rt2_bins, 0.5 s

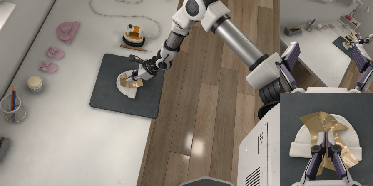R 577 -441 45, 61 8 -79, 13 -99 0, 2. L 614 357 360, 53 -85 -7, -75 -50 43, 96. Camera 441 356 1229, 5 -53 -85, -97 -22 7

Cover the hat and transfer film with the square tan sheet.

0 128 128 126 128 128 128 255 128 128 128 128 128 128 0
